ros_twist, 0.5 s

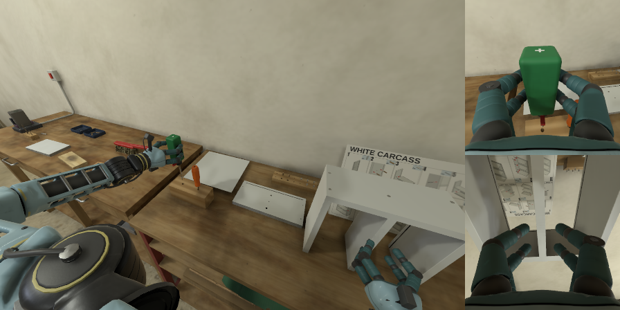R 529 -52 184, 94 35 2, -35 94 3, 38, tips 18 -27 131, 19 27 131, -19 27 131, -19 -27 131. L 397 630 258, 96 19 -18, 19 -98 -2, 34, tips 20 22 129, 19 -28 131, -19 -27 130, -19 24 130. Base. Head 43 34. Camera 116 63 629, 61 56 -56, 68 -73 0

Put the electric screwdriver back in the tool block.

right_twist: {linear: {x: 0.000, y: 0.000, z: 0.000}, angular: {x: 0.00, y: 0.00, z: 0.00}}
right_gripper: {position: 0.038}
right_thumb: {thumb_x: 0.000, thumb_y: 0.000, thumb_z: 0.000}
right_index: {index_x: 0.000, index_y: 0.000, index_z: 0.000}
right_middle: {middle_x: 0.000, middle_y: 0.000, middle_z: 0.000}
right_ring: {ring_x: 0.000, ring_y: 0.000, ring_z: 0.000}
left_twist: {linear: {x: 0.000, y: -0.001, z: -0.013}, angular: {x: 0.00, y: 0.00, z: 0.00}}
left_gripper: {position: 0.019}
left_thumb: {thumb_x: 0.000, thumb_y: 0.000, thumb_z: 0.000}
left_index: {index_x: 0.000, index_y: 0.000, index_z: 0.000}
left_middle: {middle_x: 0.000, middle_y: 0.000, middle_z: 0.000}
left_ring: {ring_x: 0.000, ring_y: 0.000, ring_z: 0.000}
cmd_vel: {linear: {x: 0.000, y: 0.000}, angular: {z: 0.000}}
head: {pan: 0.00, tilt: 0.00}
